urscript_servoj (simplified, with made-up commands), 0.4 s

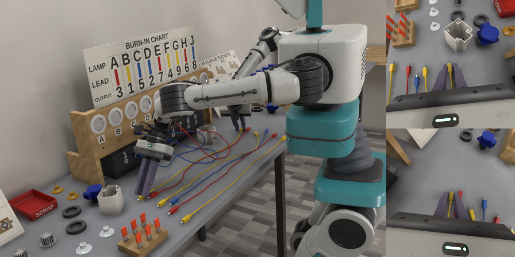R joints 95 35 -125 106 68 -90 -24, 441 -314 799, 11 -57 -82, -98 -19 0, 20. L joints 87 24 -114 76 -111 90 -43, 551 300 801, 9 57 -82, 99 -17 0, 20. Torso joints 333. Base. Camera -138 1121 1393, 47 -81 -35, -88 -46 -11
right: servoj([1.6603, 0.6050, -2.1789, 1.8582, 1.1903, -1.5682, -0.4265])
right: rq_move(216)
left: servoj([1.5255, 0.4233, -1.9902, 1.3196, -1.9447, 1.5762, -0.7502])
left: rq_move(216)
set_torso([0.333])
set_base([0.000, 0.000, 0.0000])

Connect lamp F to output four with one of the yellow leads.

right: servoj([1.6579, 0.5994, -2.1750, 1.8589, 1.1942, -1.5720, -0.4211])
left: servoj([1.5237, 0.4217, -1.9886, 1.3205, -1.9426, 1.5751, -0.7470])
